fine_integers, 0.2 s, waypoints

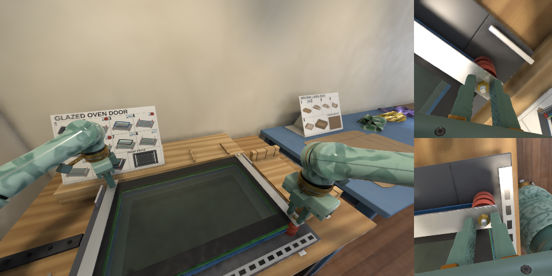R 438 -263 132, 0 0 -100, -91 -41 0, 21. L 564 364 129, 1 0 -100, 72 69 0, 21. Base. Head 0 30. Camera 197 1 534, 87 0 -50, 0 -100 0
43811,-26280,13181,26324,-17106,9,2079,56434,36426,12894,12286,28860,17,2068,0,0,0,18,5235

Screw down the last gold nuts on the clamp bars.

43769,-26407,13099,26470,-16874,1,2079,56488,36425,12936,12035,28971,15,2068,1,-7,-7,14,5236
